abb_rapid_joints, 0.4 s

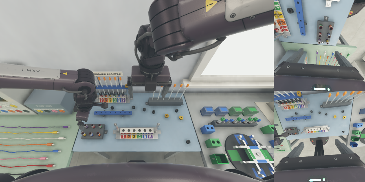R joints 162 9 -135 121 -29 48 -160, 374 -39 1250, 0 0 -100, 0 -100 0, 110. L joints 107 43 -127 120 -81 -7 -106, 382 279 1033, 0 34 -94, -100 0 0, 110. Torso joints 879. Base. Head 0 52. Camera 131 1 1583, 61 0 -79, 0 -100 0
T_ROB_R: MoveAbsJ [162.3,8.7,-135.2,120.9,-28.7,48.5,-159.9], vmax, fine, tool0;
T_ROB_R: g_MoveTo 110.0;
T_ROB_L: MoveAbsJ [107.2,43.0,-127.4,119.6,-80.9,-7.0,-106.4], vmax, fine, tool0;
T_ROB_L: g_MoveTo 110.0;
Set_torso [879.4];
Set_base [0.0,0.0,0.0];
Set_head [0.0,52.0];

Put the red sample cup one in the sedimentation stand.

T_ROB_R: MoveAbsJ [154.9,11.8,-134.1,117.2,-38.4,45.7,-158.7], vmax, fine, tool0;
T_ROB_R: g_MoveTo 70.0;
T_ROB_L: MoveAbsJ [104.4,40.1,-131.7,116.4,-75.2,-9.8,-106.6], vmax, fine, tool0;
T_ROB_L: g_MoveTo 70.0;
Set_base [0.0,-0.1,0.0];
